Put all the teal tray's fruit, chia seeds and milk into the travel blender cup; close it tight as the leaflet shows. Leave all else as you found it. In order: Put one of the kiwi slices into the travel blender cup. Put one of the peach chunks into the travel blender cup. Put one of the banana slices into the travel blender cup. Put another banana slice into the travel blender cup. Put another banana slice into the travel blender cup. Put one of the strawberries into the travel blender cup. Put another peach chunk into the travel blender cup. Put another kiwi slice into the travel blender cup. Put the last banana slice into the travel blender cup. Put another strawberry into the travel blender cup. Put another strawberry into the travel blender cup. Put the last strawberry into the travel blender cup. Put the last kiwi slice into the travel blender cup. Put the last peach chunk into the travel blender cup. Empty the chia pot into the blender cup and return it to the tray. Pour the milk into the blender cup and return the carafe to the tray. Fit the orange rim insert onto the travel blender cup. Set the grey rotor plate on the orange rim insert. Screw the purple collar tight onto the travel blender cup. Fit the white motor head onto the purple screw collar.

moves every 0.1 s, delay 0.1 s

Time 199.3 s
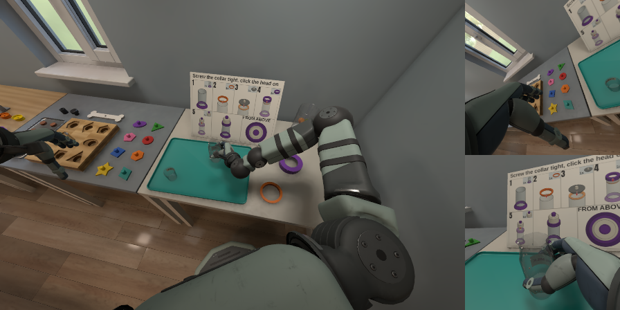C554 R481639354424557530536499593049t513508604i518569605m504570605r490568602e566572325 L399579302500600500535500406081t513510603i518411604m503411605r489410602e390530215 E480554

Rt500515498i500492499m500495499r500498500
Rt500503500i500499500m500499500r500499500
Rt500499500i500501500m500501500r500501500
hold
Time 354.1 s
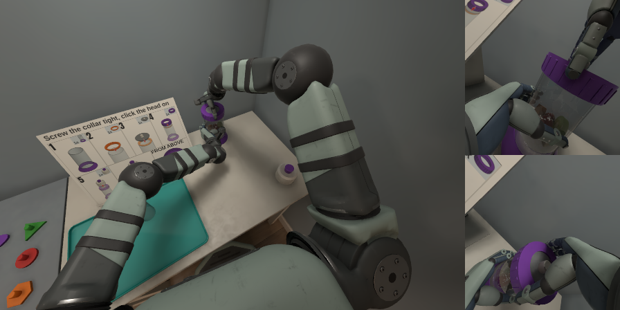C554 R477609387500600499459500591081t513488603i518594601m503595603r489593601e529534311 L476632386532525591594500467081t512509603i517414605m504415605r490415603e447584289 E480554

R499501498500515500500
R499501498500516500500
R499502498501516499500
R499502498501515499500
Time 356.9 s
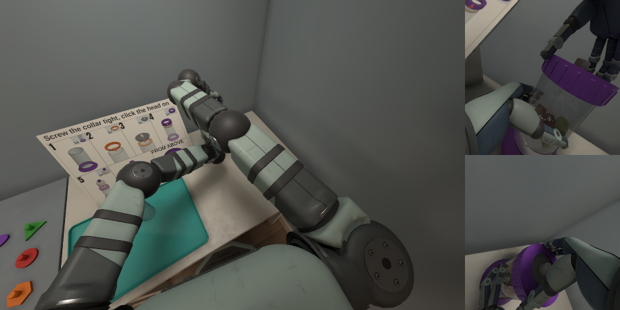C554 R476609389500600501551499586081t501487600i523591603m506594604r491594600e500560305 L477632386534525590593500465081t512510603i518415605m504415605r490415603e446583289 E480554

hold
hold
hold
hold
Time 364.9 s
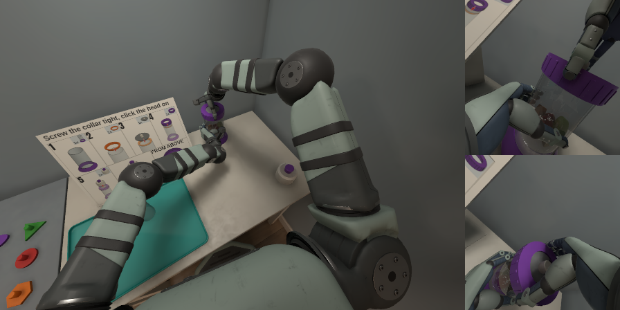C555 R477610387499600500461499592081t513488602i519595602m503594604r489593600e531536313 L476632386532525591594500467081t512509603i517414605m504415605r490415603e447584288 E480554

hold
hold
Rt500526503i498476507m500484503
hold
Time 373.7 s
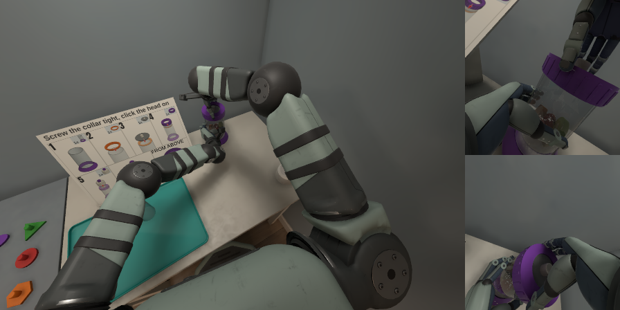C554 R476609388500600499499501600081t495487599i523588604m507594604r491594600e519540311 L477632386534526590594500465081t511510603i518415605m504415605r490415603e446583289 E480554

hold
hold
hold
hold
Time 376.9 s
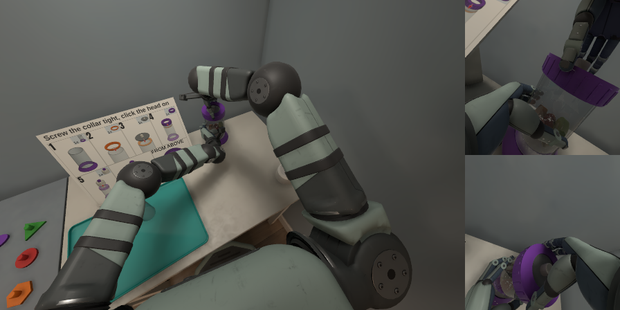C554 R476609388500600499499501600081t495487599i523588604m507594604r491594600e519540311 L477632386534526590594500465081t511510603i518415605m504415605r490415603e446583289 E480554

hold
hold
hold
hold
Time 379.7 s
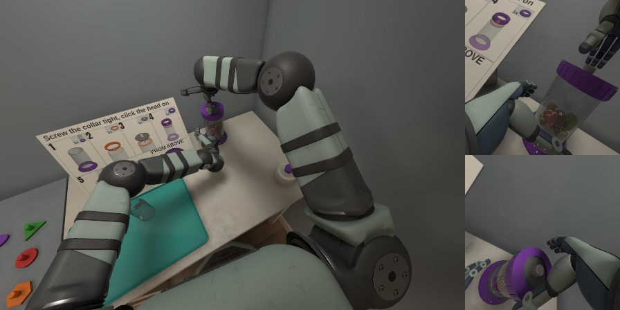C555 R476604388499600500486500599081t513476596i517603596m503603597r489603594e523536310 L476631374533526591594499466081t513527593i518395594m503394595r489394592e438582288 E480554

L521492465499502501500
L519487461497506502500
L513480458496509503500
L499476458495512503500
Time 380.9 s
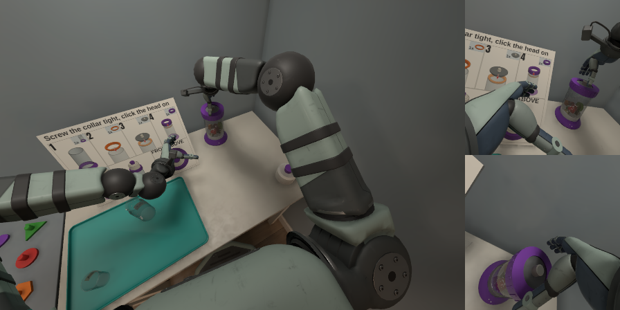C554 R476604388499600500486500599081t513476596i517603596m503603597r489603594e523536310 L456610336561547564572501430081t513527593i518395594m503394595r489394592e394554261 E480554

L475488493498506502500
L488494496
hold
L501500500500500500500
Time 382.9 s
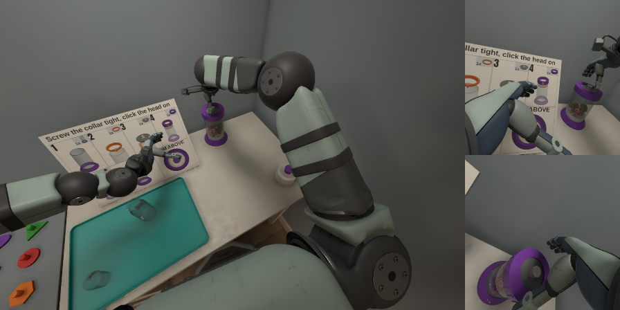C555 R476603389499600500486500599081t513476596i517603596m503603597r489603594e523537310 L447605334565550558566500425081t513527593i518395594m503394595r489394592e386552245 E480554

R502474499e499480500 L502474499e501476500
R501474499e498480500 L501474500e501476500
R501477499e498482501 L501477500e501478501
R501478499e498482501 L501478499e501479501
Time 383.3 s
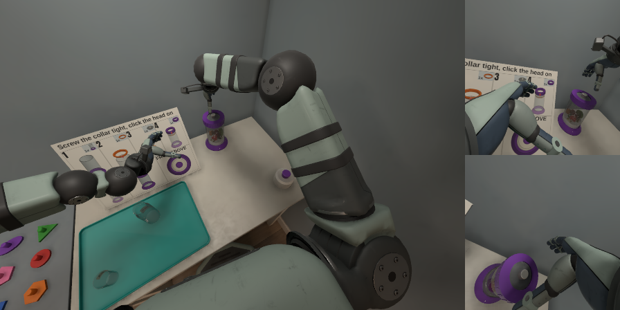C554 R476602389499600500486500599081t513476596i517603596m503603597r489603594e523537310 L447604334565550558566500425081t513527593i518395594m503394595r489394592e386551245 E480554

R502480499e499482501 L501479499e500480501
R502480499e499482501 L501479499e500481501
R501479499e498482501 L501479499e500480501
R501482499e498483502 L501482499e500482502
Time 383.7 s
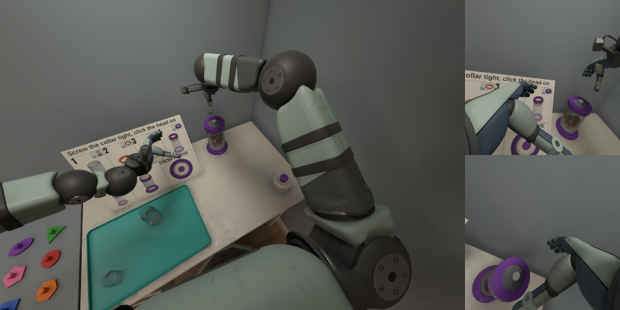C554 R476602389499600500486500599081t513476596i517603596m503603597r489603594e523537310 L447604334565550558566500425081t513527593i518395594m503394595r489394592e386551245 E480554

R501488499e499488503 L501488499e500488503
Re499497502
hold
hold
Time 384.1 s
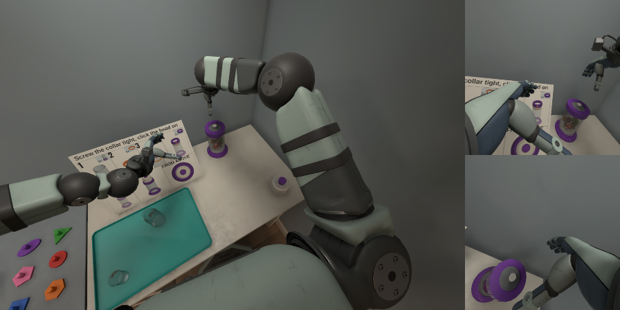C554 R476604389499600500486500599081t513476596i517603596m503603597r489603594e523536311 L447606334565550558566500425081t513527593i518395594m503394595r489394592e386551246 E480554

hold
hold
R502499498
hold
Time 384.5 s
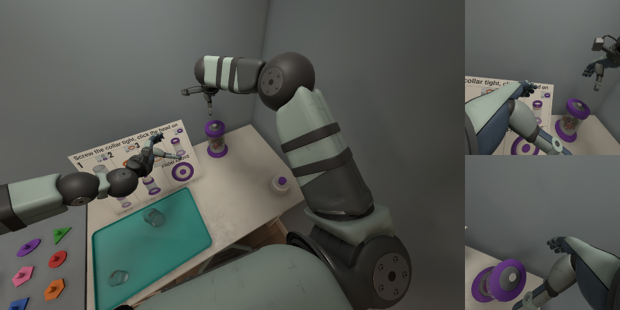C554 R476604389499600500486500599081t513476596i517603596m503603597r489603594e523536311 L447606334565550558566500425081t513527593i518395594m503394595r489394592e386551245 E480554

hold
hold
hold
hold
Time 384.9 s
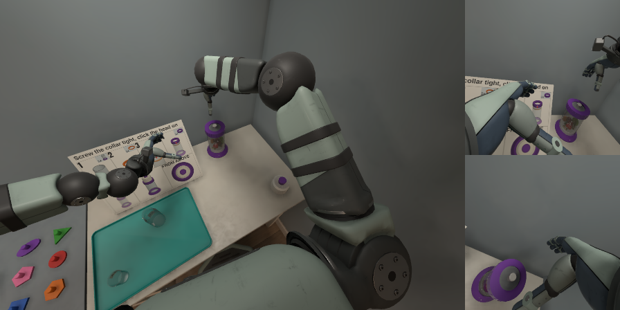C554 R476604389499600500486500599081t513476596i517603596m503603597r489603594e523536310 L447606334565550558566500425081t513527593i518395594m503394595r489394592e386551245 E480554

hold
hold
hold
hold
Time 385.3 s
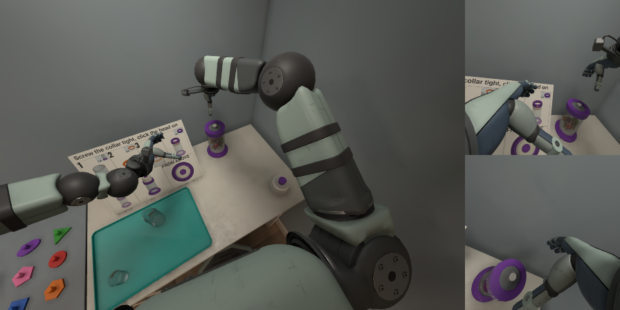C554 R476604389499600500486500599081t513476596i517603596m503603597r489603594e523536311 L447606334565550558566500425081t513527593i518395594m503394595r489394592e386551245 E480554

hold
hold
hold
hold
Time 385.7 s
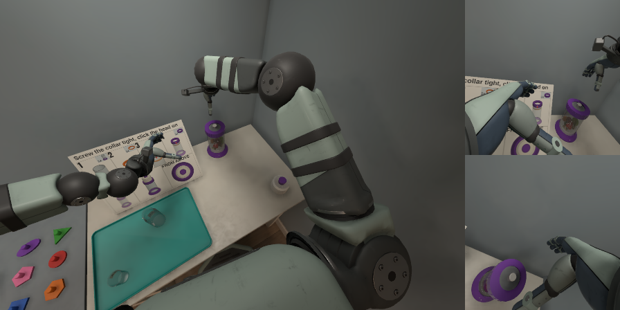C554 R476604389499600500486500599081t513476596i517603596m503603597r489603594e523536310 L447606334565550558566500425081t513527593i518395594m503394595r489394592e386551245 E480554

hold
hold
hold
hold
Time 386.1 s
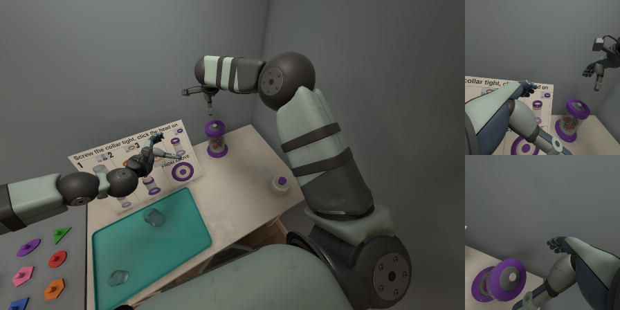C554 R476604389499600500486500599081t513476596i517603596m503603597r489603594e523536310 L447606334565550558566500425081t513527593i518395594m503394595r489394592e386551245 E480554

hold
hold
hold
hold
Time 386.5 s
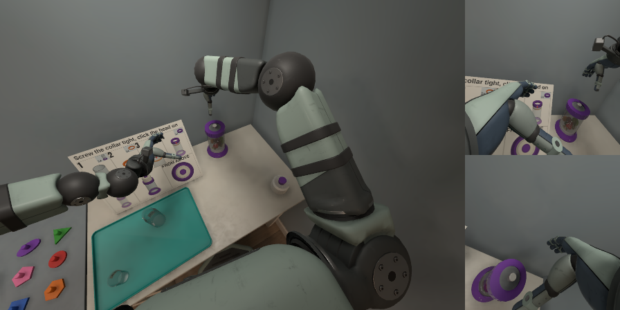C554 R476604389499600500486500599081t513476596i517603596m503603597r489603594e523536310 L447606334565550558566500425081t513527593i518395594m503394595r489394592e386551245 E480554

hold
hold
hold
hold
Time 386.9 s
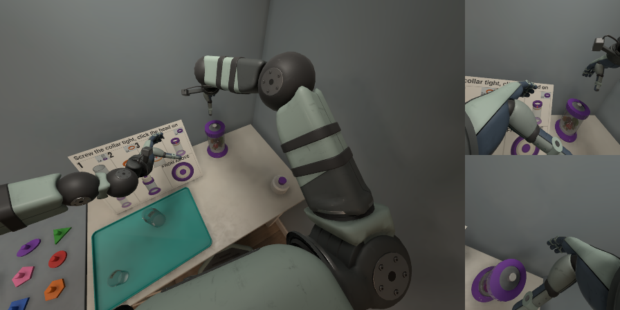C554 R476604389499600500486500599081t513476596i517603596m503603597r489603594e523536310 L447606334565550558566500425081t513527593i518395594m503394595r489394592e386551245 E480554

hold
hold
hold
hold
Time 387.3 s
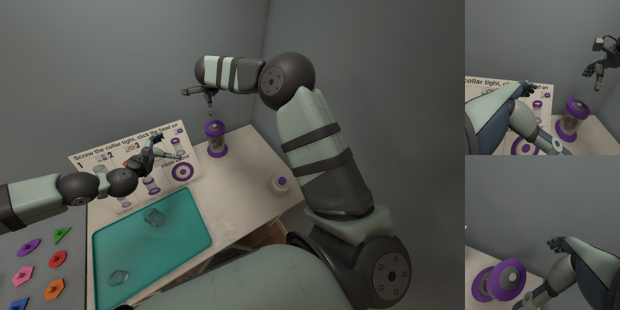C554 R476604389499600500486500599081t513476596i517603596m503603597r489603594e523536310 L447606334565550558566500425081t513527593i518395594m503394595r489394592e386551245 E480554

hold
hold
hold
R511505492500503500500t500502501i500497502m500497502r500498502
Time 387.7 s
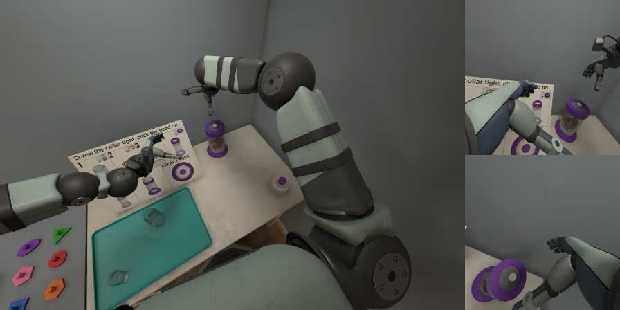C554 R476604389499600500486500599081t513476596i517603596m503603597r489603594e523536310 L447606334565550558566500425081t513527593i518395594m503394595r489394592e386551245 E480554

R522512484500506500500t500505503i500494504m500493504r500495504
R531516478500508500500t500509505i500490506m500490506r500492506 L502499499
R536519475500510500500t500510505i501495503m500495503r500495503
R539521473500511500500t500507504i501495503m500496503r500494503
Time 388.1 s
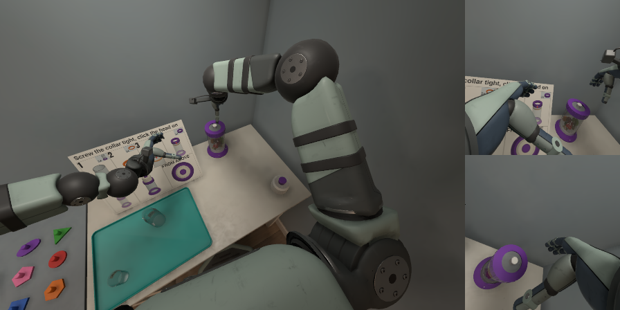C554 R486610382500600500496500600081t513482599i517596600m503596602r489597598e530532310 L447606334565550558566500425081t513527593i518395594m503394595r489394592e386551245 E480554

R538522473500511500500t500502501i500499500m500500501r500495502
R537522474500511500500t500499499i500496502m500497501
R537522474500510500500t500497499i500500501m500498501r500500501
R538521473500510500500t500502501i500501500m500499500r500500501
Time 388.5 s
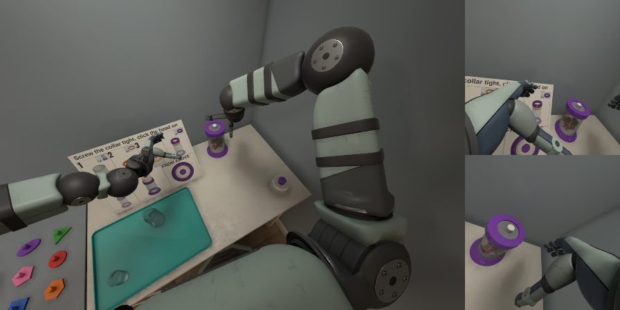C554 R503620370499600500513500599081t513486601i518592602m503593603r490592601e540529310 L447606334565550558566500425081t513527593i518395594m503394595r489394592e386551246 E480554

R539522473499511500500t500513504i500497501m500497501
R539522473499511500500t500503501i500497501m500499501
R537521473500511500500t500499500r500499500
R537521473500511499500
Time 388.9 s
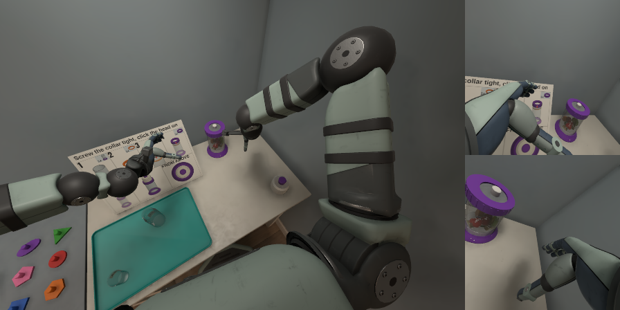C554 R519630359499600500529500596081t513492604i518588605m504591604r490593601e547529311 L447606334565550558566500425081t513527593i518395594m503394595r489394592e386551246 E480554

R538522474500511499500
R537522474500511500500
R537522473499511500500
R537521473499511500500e511515509
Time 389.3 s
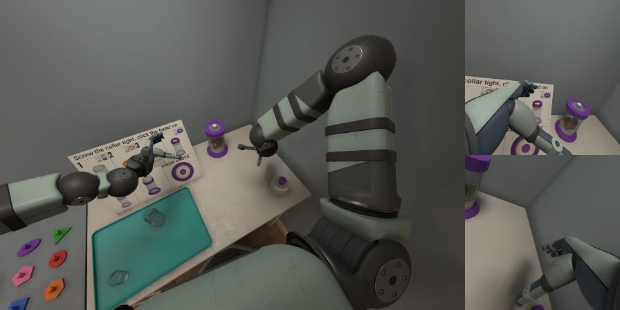C554 R536640347499600500544500590081t513487602i518588605m504592605r490592601e552532313 L447606334565550558566500425081t513527593i518395594m503394595r489394592e386551246 E480554

R537521474500511500500e510518510
R537522474500510499500e508519510
R535521474500510499500
R529516479500509500500
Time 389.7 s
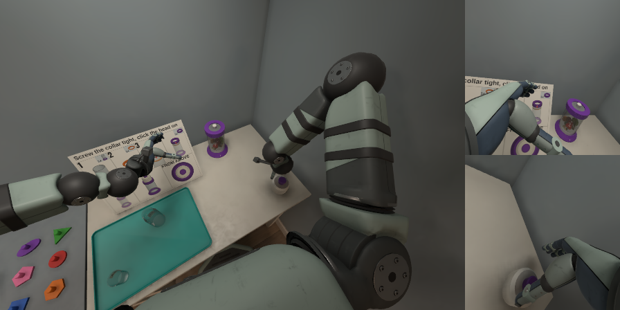C554 R552649336500600500558500581081t513487602i518588605m504592605r490592601e556539317 L447606334565550558566500425081t513527593i518395594m503394595r489394592e385551246 E480554

R522512484500506500500
R512506491500503500500
hold
hold
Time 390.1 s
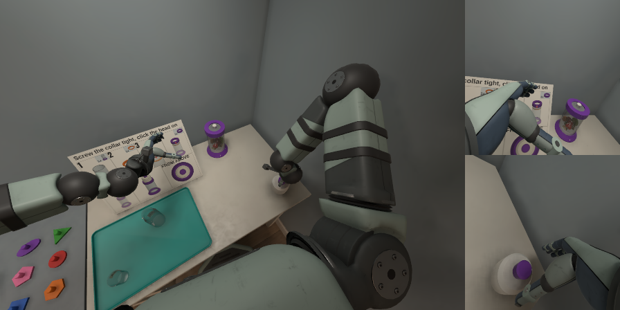C554 R560654330500600500564500576081t513487602i518588605m504592605r490592601e559544320 L447605334565550558566500425081t513527593i518395594m503394595r489394592e385551246 E480554

hold
hold
R500500499
R499500500
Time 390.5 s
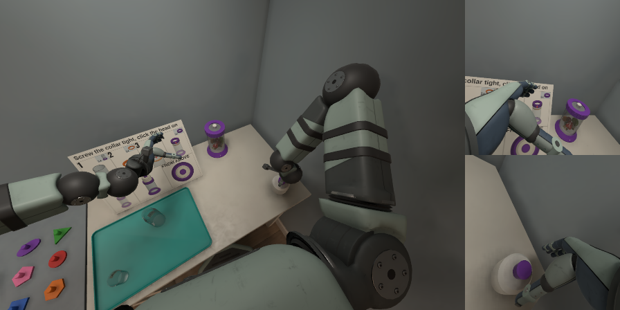C554 R560654330500600500564500576081t513487602i518588605m504592605r490592601e559544320 L447606334565550558566500425081t513527593i518395594m503394595r489394592e386551246 E480554

R499500500
hold
hold
hold
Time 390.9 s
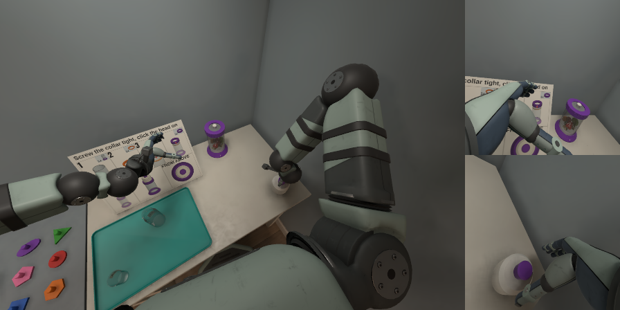C554 R560654331500600500564500576081t513487602i518588605m504592605r490592601e558544320 L447606334565550558566500425081t513527593i518395594m503394595r489394592e386551246 E480554

hold
hold
Rr500499500
Rt500501500i501503499m500499500r500485501
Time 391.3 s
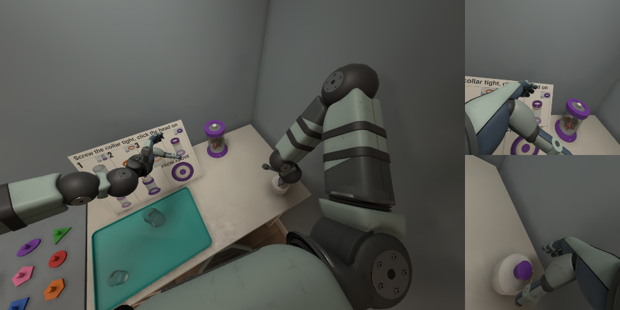C554 R560654331500600500564500577081t513487602i518588605m504592605r490592601e558544320 L447606334565550558566500425081t513527593i518395594m503394595r489394592e386551246 E480554

Ri502502499m501499500r500460493
Rt500502501m502498501r502446469
Rr502458456
Rr502480462
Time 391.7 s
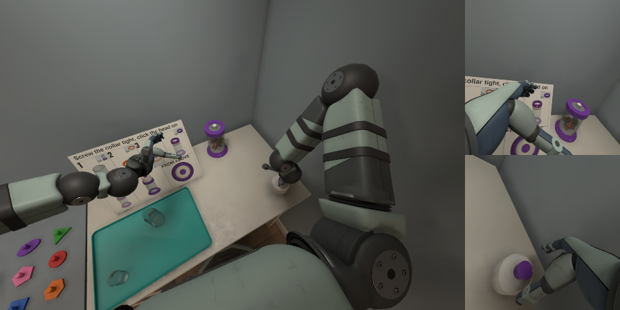C554 R560654331500600500564500576081t513489603i519587605m505590605r490543585e558544320 L447606334565550558566500425081t513527593i518395594m503394595r489394592e386551246 E480554

Ri501503499
Rr500500493
hold
hold
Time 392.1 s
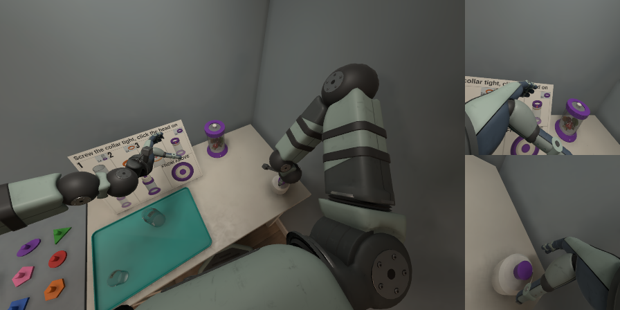C554 R560654331500600500564500576081t513490603i520588605m505590606r491534556e558544320 L447606334565550558566500425081t513527593i518395594m503394595r489394592e386551246 E480554

hold
hold
hold
hold
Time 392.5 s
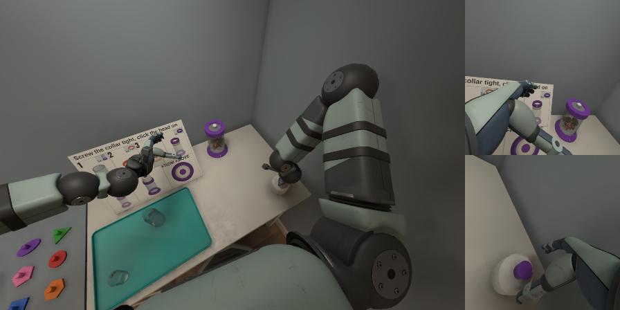C554 R560654331500600500564500576081t513490603i520588605m505590606r491534556e558544320 L447606334565550558566500425081t513527593i518395594m503394595r489394592e386551246 E480554

hold
hold
hold
hold
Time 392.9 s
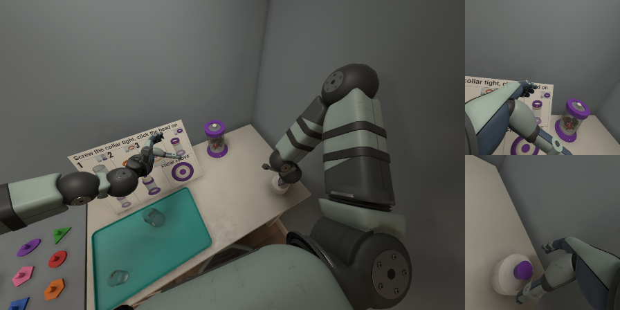C554 R560654331500600500564500576081t513490603i520588605m505590606r491534556e558544320 L447606334565550558566500425081t513527593i518395594m503394595r489394592e386551246 E480554

hold
hold
hold
hold
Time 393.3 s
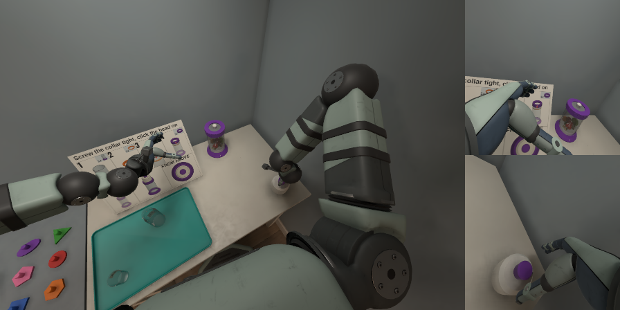C554 R560654331500600500564500576081t513490603i520588605m505590606r491534556e558544320 L447606334565550558566500425081t513527593i518395594m503394595r489394592e386551246 E480554

hold
hold
hold
hold
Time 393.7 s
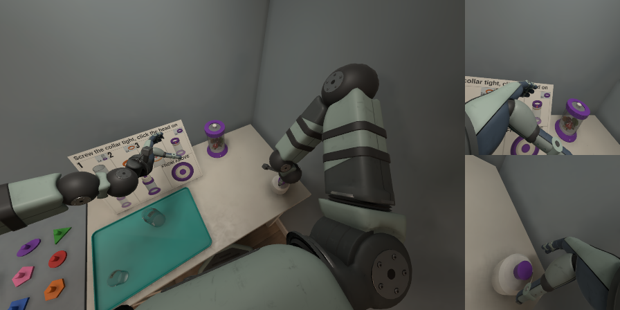C554 R560654331500600500564500576081t513490603i520588605m505590606r491534556e558544320 L447606334565550558566500425081t513527593i518395594m503394595r489394592e386551246 E480554

hold
hold
hold
hold
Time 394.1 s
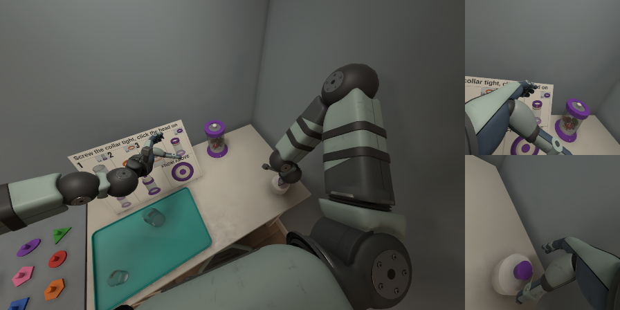C554 R560654331500600500564500576081t513490603i520588605m505590606r491534556e558544320 L447606334565550558566500425081t513527593i518395594m503394595r489394592e386551246 E480554

hold
hold
hold
hold
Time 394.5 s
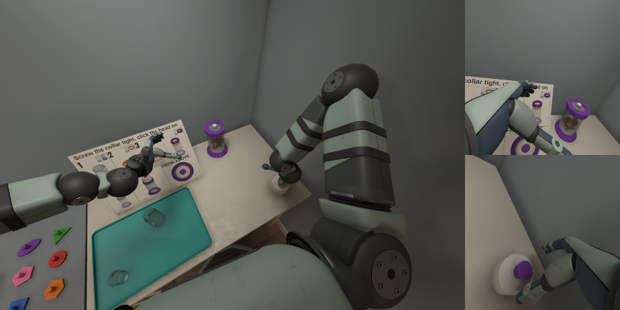C554 R560654331500600500564500576081t513490603i520588605m505590606r491534556e558544320 L447606334565550558566500425081t513527593i518395594m503394595r489394592e386551246 E480554

hold
hold
hold
hold
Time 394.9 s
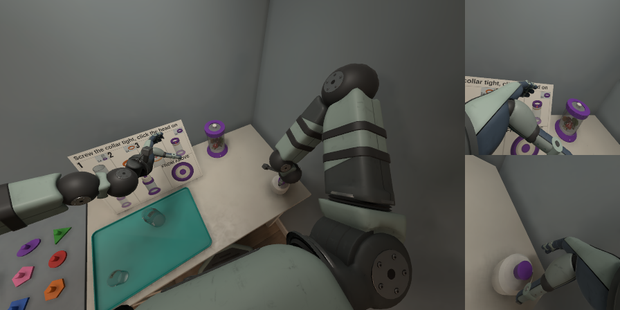C554 R560654331500600500564500576081t513490603i520588605m505590606r491534556e558544320 L447606334565550558566500425081t513527593i518395594m503394595r489394592e386551246 E480554

hold
hold
hold
hold
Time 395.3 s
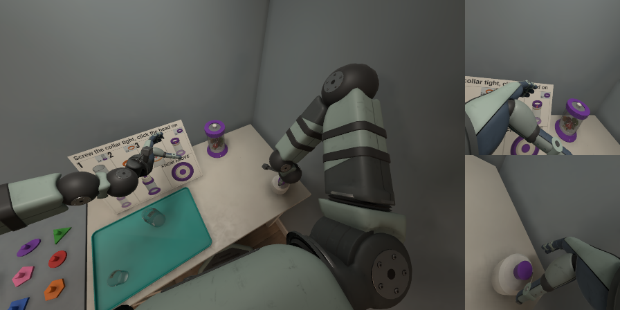C554 R560654331500600500564500576081t513490603i520588605m505590606r491534556e558544320 L447606334565550558566500425081t513527593i518395594m503394595r489394592e386551246 E480554

hold
hold
hold
hold
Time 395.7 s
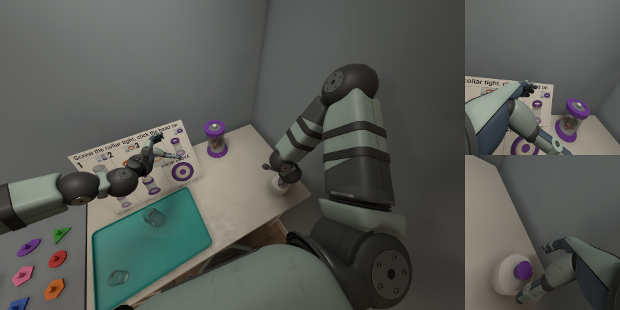C554 R560654331500600500564500576081t513490603i520588605m505590606r491534556e558544320 L447606334565550558566500425081t513527593i518395594m503394595r489394592e386551246 E480554

hold
hold
R499504499t500503501i500496501m500497500
R498509498t500506501i500493501m500493500
